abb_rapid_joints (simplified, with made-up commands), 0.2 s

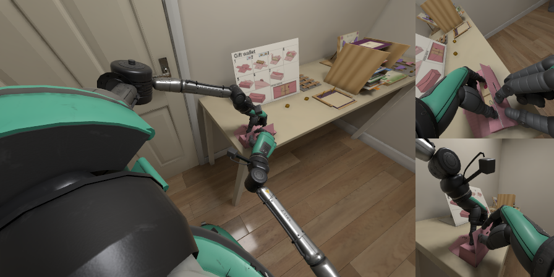R joints 35 3 -73 86 -54 -49 118, 489 215 79, 56 62 -56, 78 -16 61, 3, tips 15 34 124, 16 62 125, 6 44 75, -9 40 66, -22 39 60. L joints 85 60 -101 92 86 -35 15, 550 233 40, -11 -16 -98, -93 35 5, 56, tips 15 2 126, 15 -92 127, 6 -44 67, -10 -42 60, -21 -40 54. Torso joints 264. Base. Head 45 45. Camera 101 57 515, 43 50 -75, 70 -71 -7
T_ROB_R: MoveAbsJ [34.5,2.8,-72.9,85.7,-54.1,-48.5,118.1], v10, fine, tool0;
T_ROB_R: g_MoveTo 3.5;
T_ROB_R: Set_thumb [15.5,34.3,124.0];
T_ROB_R: Set_index [15.6,61.7,125.5];
T_ROB_R: Set_middle [6.3,43.8,74.5];
T_ROB_R: Set_ring [-9.5,40.0,66.4];
T_ROB_R: Set_little [-21.5,38.7,60.1];
T_ROB_L: MoveAbsJ [85.4,59.9,-100.9,91.7,86.1,-34.9,15.2], v10, fine, tool0;
T_ROB_L: g_MoveTo 55.6;
T_ROB_L: Set_thumb [15.3,2.2,125.8];
T_ROB_L: Set_index [15.2,-92.4,127.4];
T_ROB_L: Set_middle [6.5,-44.3,66.8];
T_ROB_L: Set_ring [-9.8,-41.9,59.5];
T_ROB_L: Set_little [-21.3,-40.4,54.0];
Set_torso [264.4];
Set_base [0.0,0.0,0.0];
Set_head [44.7,44.8];

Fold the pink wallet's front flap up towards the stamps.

T_ROB_R: MoveAbsJ [32.5,0.9,-71.4,83.6,-55.1,-49.6,122.7], v50, fine, tool0;
T_ROB_R: g_MoveTo 6.6;
T_ROB_R: Set_thumb [16.1,31.2,124.8];
T_ROB_R: Set_index [15.5,62.2,125.6];
T_ROB_R: Set_middle [6.3,43.9,74.6];
T_ROB_R: Set_ring [-9.5,40.1,66.5];
T_ROB_R: Set_little [-21.4,38.6,60.1];
T_ROB_L: MoveAbsJ [85.2,59.4,-101.0,91.1,86.3,-35.0,15.0], v20, fine, tool0;
T_ROB_L: g_MoveTo 53.9;
T_ROB_L: Set_thumb [15.2,-1.9,126.3];
T_ROB_L: Set_index [15.2,-91.5,127.3];
T_ROB_L: Set_middle [6.5,-43.9,67.6];
T_ROB_L: Set_ring [-9.9,-41.9,59.5];
T_ROB_L: Set_little [-20.9,-40.5,54.1];
Set_base [0.0,0.2,0.0];
Set_head [44.6,44.8];
